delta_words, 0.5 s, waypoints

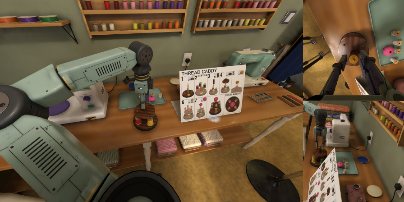R -39 380 395, 0 100 1, 13 -1 99, 36. Base. Camera 537, 0 68 73, 100 0 0

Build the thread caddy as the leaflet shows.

R right 0 ccw 11 close 36 B500500500
